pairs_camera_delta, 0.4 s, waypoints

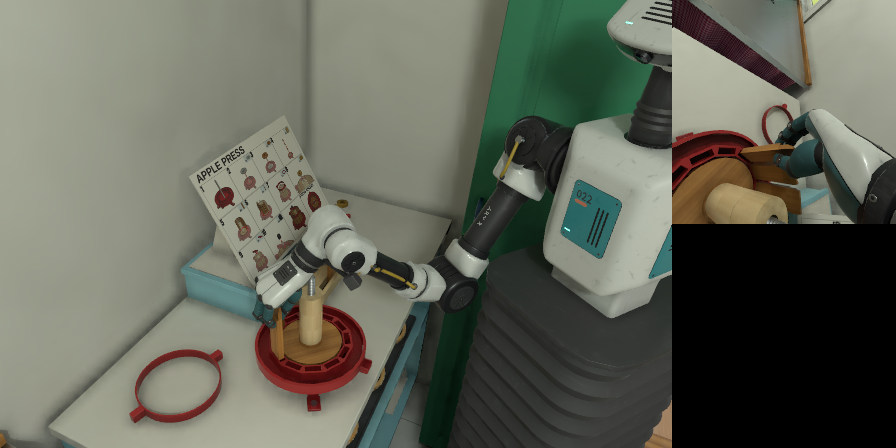R -119 185 999, -19 68 71, -80 32 -51, 6, tips 15 37 124, 24 59 125, 6 57 125, -10 42 57, -21 38 55. Base. Camera 1727, 3 -84 -55

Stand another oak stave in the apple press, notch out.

position x=+2 y=+3 z=+4 rotation rx=+0.6 ry=-1.4 rz=-0.4 grip=-6 thumb thumb_x=+2 thumb_y=+23 thumb_z=-9 index index_x=-2 index_y=-10 index_z=-4 middle middle_x=-1 middle_y=-12 middle_z=-5 ring ring_x=+0 ring_y=+0 ring_z=+0 little little_x=+1 little_y=+0 little_z=+1
